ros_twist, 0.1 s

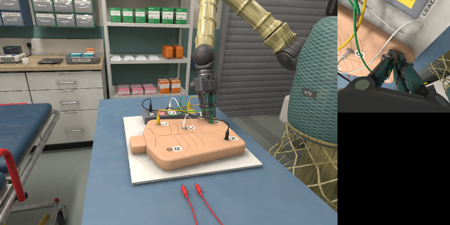R 580 -107 86, -1 36 -93, -100 -4 -1, 11. Base. Camera 1009 590 435, -32 -86 -40, -94 33 3

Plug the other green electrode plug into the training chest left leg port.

twist: {linear: {x: 0.000, y: 0.000, z: 0.000}, angular: {x: 0.00, y: 0.00, z: 0.00}}
gripper: {position: 0.000}
cmd_vel: {linear: {x: 0.000, y: 0.000}, angular: {z: 0.00}}
